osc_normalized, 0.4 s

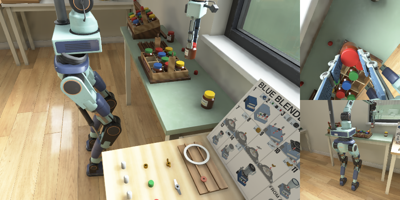R 516 -238 1013, 1 -1 -100, -71 -70 0, 43. Base. Camera 53 -1123 1395, 23 76 -60, 96 -26 4

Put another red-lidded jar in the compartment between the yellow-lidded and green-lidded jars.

[-0.102, 0.570, -0.105, 0.000, 0.000, 0.000, 0.56, 0.000, 0.000, 0.000]
